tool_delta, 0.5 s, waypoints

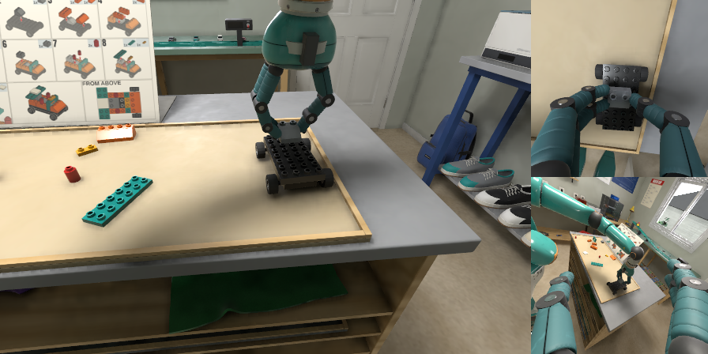R 257 -168 72, -82 23 53, 40 -43 81, 126, tips 0 -75 146, 12 74 147, -12 74 147. L 36 159 360, -5 99 14, 98 3 19, 25, tips 0 21 145, 12 -21 146, -12 -21 146. Base. Head 5 35. Camera 239, 0 58 81, 100 0 0

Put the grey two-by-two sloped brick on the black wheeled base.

R500500500 L500502509502499499485t500474488i500521493m500521493 B500500500
